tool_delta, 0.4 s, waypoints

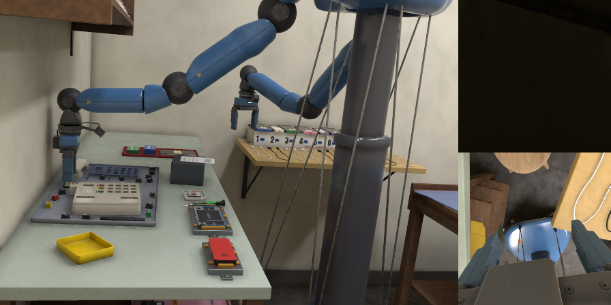R 89 305 2005, 0 100 0, 83 0 56, 94. L -455 402 1399, 0 100 0, -22 0 98, 88. Base. Camera 441, 2 21 98, 100 -8 0

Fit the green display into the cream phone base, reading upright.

R500500500 L500500521500500500500 B500500500
